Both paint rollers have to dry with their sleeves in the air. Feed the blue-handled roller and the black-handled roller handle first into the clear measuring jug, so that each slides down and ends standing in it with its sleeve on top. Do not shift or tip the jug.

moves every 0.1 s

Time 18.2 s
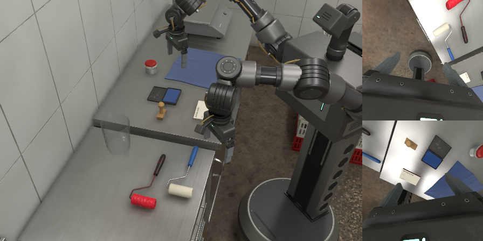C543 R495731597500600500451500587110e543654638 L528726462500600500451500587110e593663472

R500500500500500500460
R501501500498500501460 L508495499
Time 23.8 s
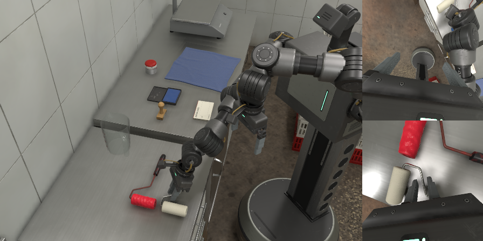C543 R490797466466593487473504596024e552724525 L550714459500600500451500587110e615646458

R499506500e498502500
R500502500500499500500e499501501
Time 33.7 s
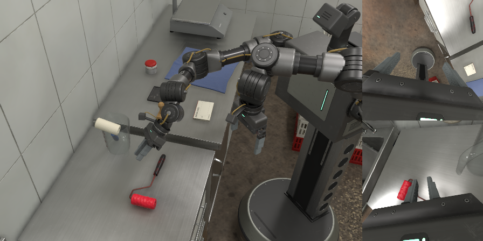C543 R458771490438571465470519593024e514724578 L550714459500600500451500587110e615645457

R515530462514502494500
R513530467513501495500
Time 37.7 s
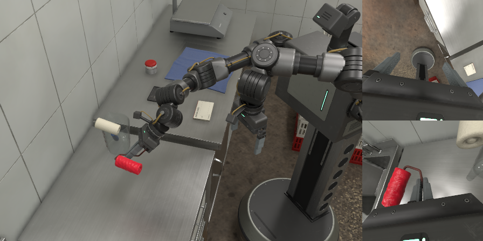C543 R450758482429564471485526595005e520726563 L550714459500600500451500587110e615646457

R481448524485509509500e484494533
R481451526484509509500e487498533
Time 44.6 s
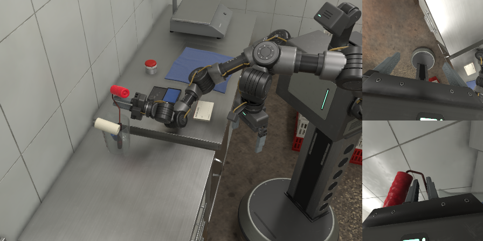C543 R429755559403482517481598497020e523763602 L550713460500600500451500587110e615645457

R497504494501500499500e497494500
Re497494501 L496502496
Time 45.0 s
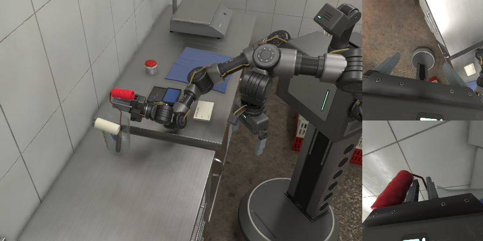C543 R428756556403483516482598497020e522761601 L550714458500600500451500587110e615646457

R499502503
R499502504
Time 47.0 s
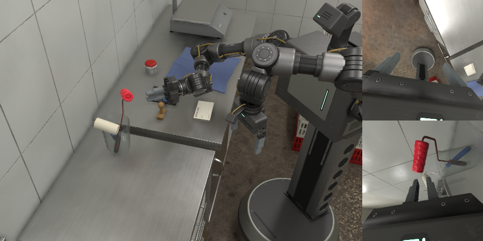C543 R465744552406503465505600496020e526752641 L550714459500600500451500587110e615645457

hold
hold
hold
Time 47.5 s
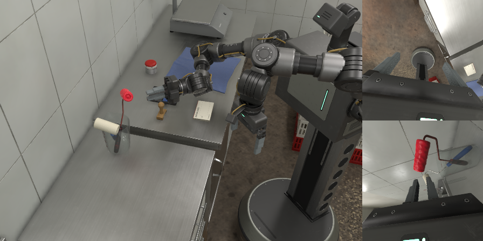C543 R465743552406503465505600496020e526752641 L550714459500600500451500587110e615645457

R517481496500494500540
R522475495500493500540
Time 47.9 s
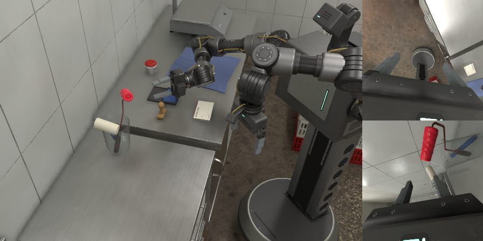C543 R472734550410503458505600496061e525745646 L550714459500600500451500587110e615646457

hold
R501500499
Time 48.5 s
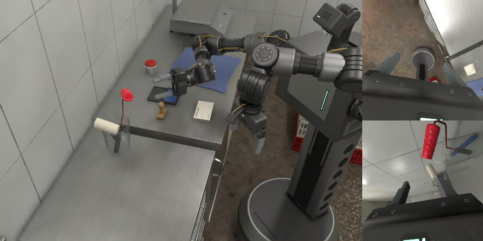C543 R473734550410503457505600497070e525744647 L550714459500600500451500587110e615646457

hold
hold
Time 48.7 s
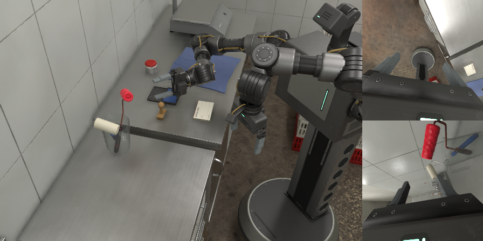C543 R473734550410503457505600497070e525744647 L550714459500600500451500587110e615646457

hold
hold
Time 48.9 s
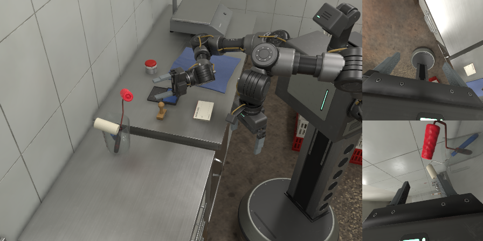C543 R473734550410503457505600497070e525744647 L550714459500600500451500587110e615646457

hold
hold
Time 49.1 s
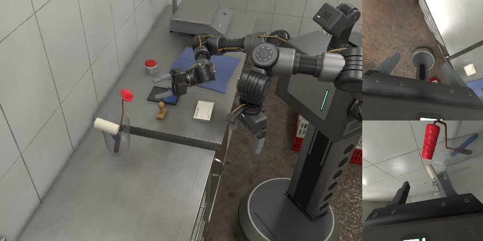C543 R473734550410503457505600497070e525744647 L550714459500600500451500587110e615646457

done
